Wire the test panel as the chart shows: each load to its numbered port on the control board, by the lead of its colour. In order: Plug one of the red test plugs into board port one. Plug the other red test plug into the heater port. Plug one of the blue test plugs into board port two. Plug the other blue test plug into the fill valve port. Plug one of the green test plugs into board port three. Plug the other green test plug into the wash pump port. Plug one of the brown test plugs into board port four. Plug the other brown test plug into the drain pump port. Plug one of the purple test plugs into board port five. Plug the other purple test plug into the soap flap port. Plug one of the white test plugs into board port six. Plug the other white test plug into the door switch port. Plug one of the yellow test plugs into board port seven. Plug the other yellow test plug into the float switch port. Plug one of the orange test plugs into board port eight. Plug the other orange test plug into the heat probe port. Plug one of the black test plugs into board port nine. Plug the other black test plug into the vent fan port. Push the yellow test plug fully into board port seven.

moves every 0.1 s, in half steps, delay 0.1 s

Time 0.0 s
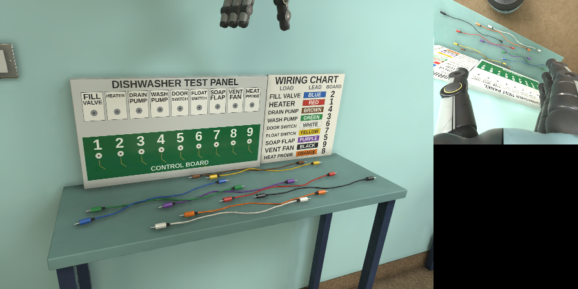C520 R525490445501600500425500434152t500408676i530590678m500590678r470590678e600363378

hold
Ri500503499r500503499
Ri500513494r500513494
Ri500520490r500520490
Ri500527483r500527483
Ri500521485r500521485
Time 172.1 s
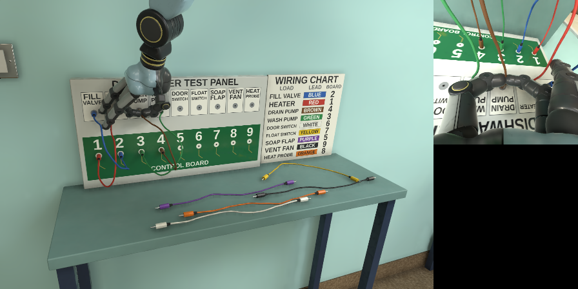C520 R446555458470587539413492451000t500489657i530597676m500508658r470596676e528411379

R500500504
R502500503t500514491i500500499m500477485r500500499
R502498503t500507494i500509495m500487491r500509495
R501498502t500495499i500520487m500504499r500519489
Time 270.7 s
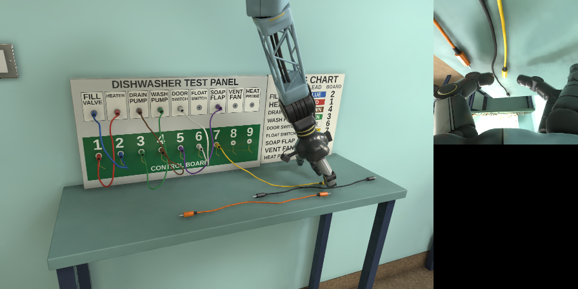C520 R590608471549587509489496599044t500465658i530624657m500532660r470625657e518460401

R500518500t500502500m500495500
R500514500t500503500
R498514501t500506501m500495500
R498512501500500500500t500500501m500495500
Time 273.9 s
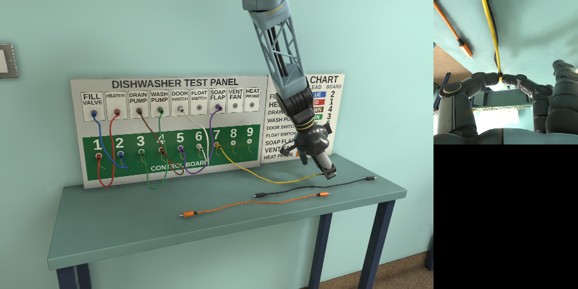C520 R590600471550586512488493599004t500475659i530599674m500502660r470601673e517452397

Ri500496502
hold
Rr500497501
hold
R499498498
R494496494500496500500
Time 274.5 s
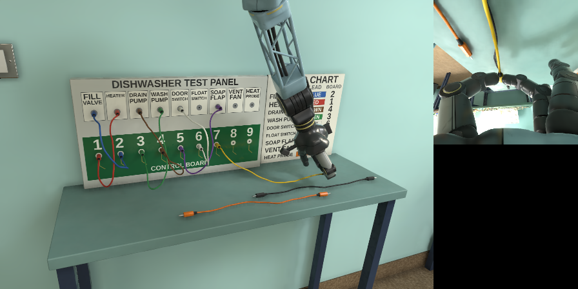C520 R590599471550586512488493599004t500475659i530595677m500502660r470595676e517452397

R487488487500488500500
R477480474500480500500
R465468463498472501500
R449458449498462501500
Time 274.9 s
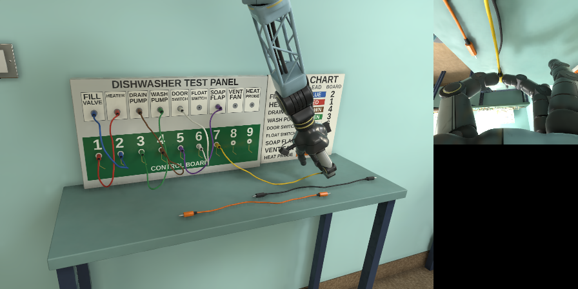C520 R586596468548586517478493597004t500475659i530595677m500502660r470594676e517445391

R438448440500452500500
R430442431501446502500
R428438427499442503500
R427436425498442501500
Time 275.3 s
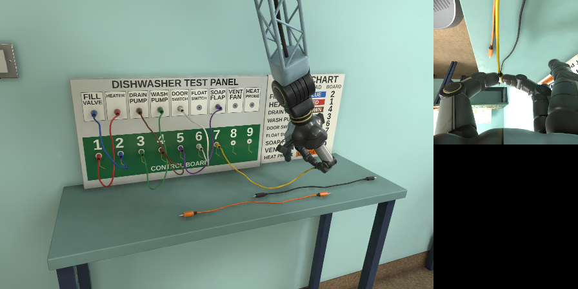C520 R572585455538587532445493583004t500475659i530595677m500502660r470594676e519425375

R425436427498440501500
R423436426498440501500
R420436437498440501500
R417436451498440501500
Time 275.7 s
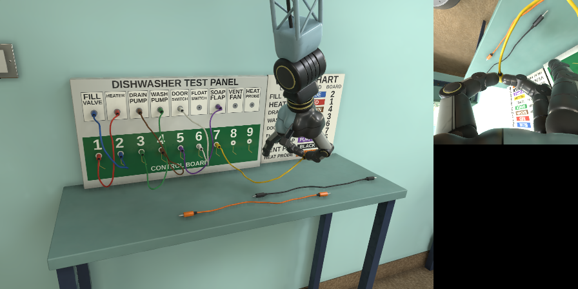C520 R558573441522588543417493556004t500475659i530595677m500502660r470594676e524410361

R411438471498442501500
R408440497498446501500
R406444524498450501500
R407450547498454501500
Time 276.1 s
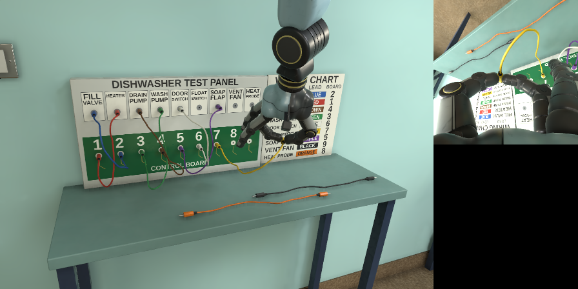C520 R536559435499588547401493512004t500475659i530595677m500502660r470594676e538392352

R406454561497458502500
R409458569497460502500
R417460571498464501500
R426466566499470503500
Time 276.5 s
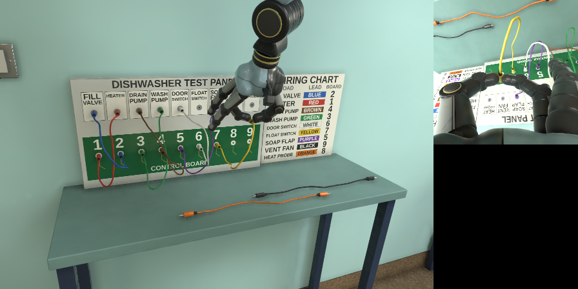C520 R516549447485589543402493481004t500475659i530595677m500502660r470594676e548386367

R432472557499472503500
R436478557498474501500
R435488558498476501500
R438504556498478504500
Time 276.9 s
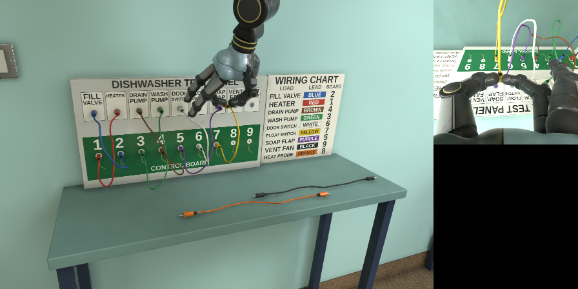C520 R503544458478589540407493464004t500475659i530595677m500502660r470594676e554385379

R447522547498482504500
R462534538499488503500
R477540524
R488538515
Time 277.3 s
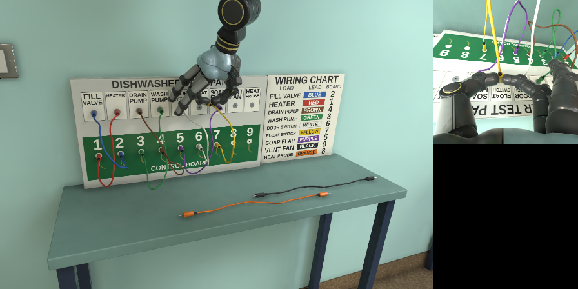C520 R491549468472589535413492451004t500475659i530595677m500502660r470594676e555392396

R496526509
R499514506
hold
Rt500521488m500475481
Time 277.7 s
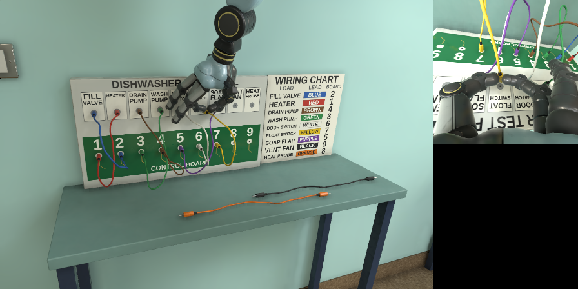C520 R490553470472589535413491452004t500475659i530595677m500502660r470594676e553395398

hold
hold
hold
hold
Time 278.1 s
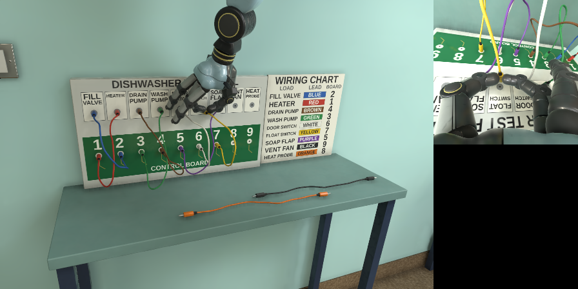C520 R490553470472589535413491452004t500476660i530595677m500503660r470594676e553395398

R500498507
R499496513
R498496515
R496498517
R495500515
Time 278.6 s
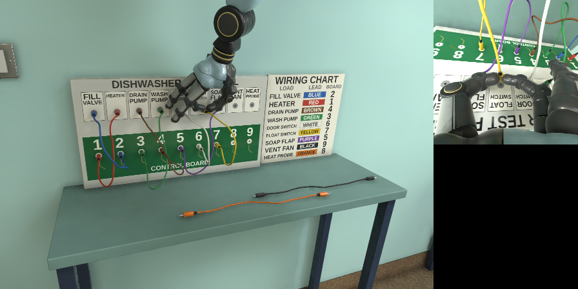C520 R489553472472589535413491452004t500476660i530595677m500503660r470594676e554396400

R496502512
R496502509
R495500510
R491500513
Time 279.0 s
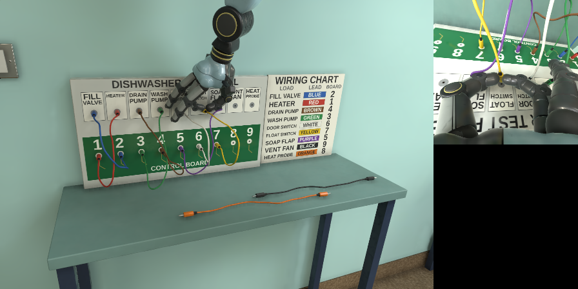C520 R489553474472589535413492452004t500476660i530595677m500503660r470594676e554397401

R487498513
R484496512
R484496512t500522486m500477483
R489498512m500478485
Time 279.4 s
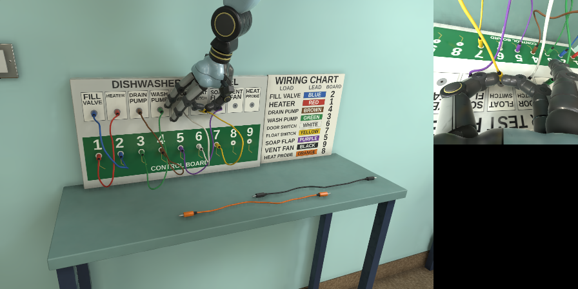C520 R487553475472589535413491452000t500478659i530595677m500496655r470594676e554397402

R495500508t500517490m500486489
Rm500486488
hold
hold
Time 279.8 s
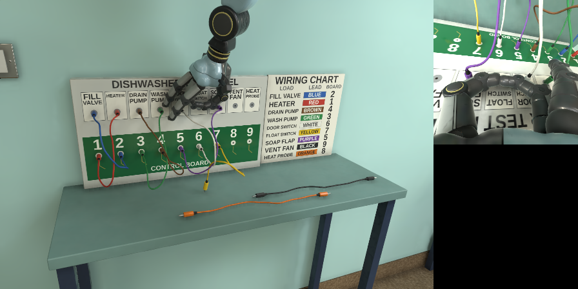C520 R486553476471589535413492451000t500480658i530595677m500498655r470594676e554398403

R499498503500504500500t500516490
hold
hold
hold
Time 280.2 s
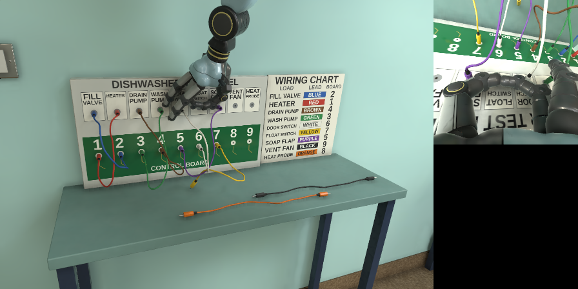C520 R486553476472589535413492451000t500481658i530595677m500498655r470594676e554398402

R501500502t500515491i500501499m500486489r500502500
R502500499t500511494i500510494m500495495r500506497
R506500494501504502500t500503498i500517491m500511502r500512494
R508502490504502502500t500506500i500523486m500511505r500520488
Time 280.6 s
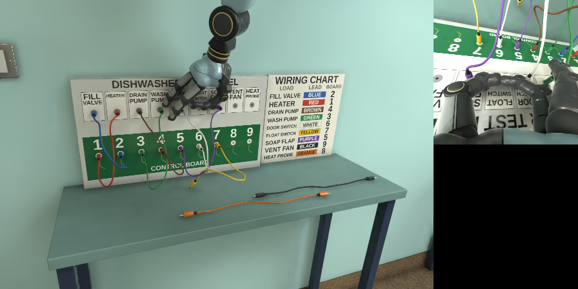C520 R487553476471589536413492451000t500482658i530600673m500500655r470598675e553397401

R513508483t500501500i500519487m500513506r500518489
R515512479504502502500t500502500i500513489m500502503r500518487
R511514484504502502500t500504500i500507494m500497501
R506512487504500502500t500506500
